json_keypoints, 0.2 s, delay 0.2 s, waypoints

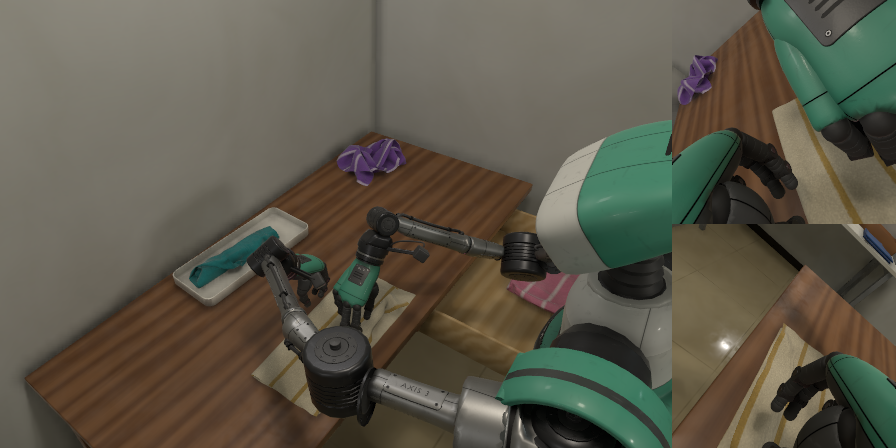R 482 -16 850, 0 -1 -100, 2 100 -1, 26, tips 15 26 124, 23 67 125, 6 68 125, -10 40 66, -22 39 59. L 610 -15 853, 1 0 -100, -1 100 0, 22, tips 15 -28 124, 24 -65 125, 6 -65 125, -10 -41 66, -21 -39 59. Base. Camera 76 610 1708, 46 -63 -62, -82 -57 -4
{"right": {"points": [482.4, -14.3, 970.4, 481.7, -39.0, 850.7, 482.6, 7.2, 850.1], "thumb": [15.0, 26.1, 124.4], "index": [23.4, 67.0, 125.0], "middle": [6.4, 67.5, 125.0], "ring": [-9.8, 40.4, 65.9], "little": [-21.6, 39.3, 59.5]}, "left": {"points": [608.6, -14.9, 973.2, 609.9, 5.8, 853.1, 610.3, -36.6, 853.3], "thumb": [14.7, -27.9, 124.3], "index": [23.5, -65.3, 125.2], "middle": [6.4, -65.3, 125.2], "ring": [-9.9, -40.5, 66.0], "little": [-21.5, -39.3, 59.4]}, "base": [0.0, 0.0, 0.000]}

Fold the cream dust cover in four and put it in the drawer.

{"right": {"points": [484.0, -14.7, 954.9, 482.9, -48.8, 835.4, 484.3, 16.1, 834.5], "thumb": [14.9, 17.2, 124.4], "index": [23.4, 76.8, 125.0], "middle": [6.3, 77.4, 124.9], "ring": [-9.9, 40.4, 66.0], "little": [-21.5, 39.3, 59.5]}, "left": {"points": [607.4, -15.6, 956.8, 608.8, 16.3, 836.7, 609.5, -48.4, 836.9], "thumb": [14.7, -17.0, 124.3], "index": [23.5, -76.3, 125.2], "middle": [6.3, -76.7, 125.2], "ring": [-9.9, -40.5, 66.1], "little": [-21.2, -38.7, 59.0]}, "base": [-0.2, 0.0, 0.000]}
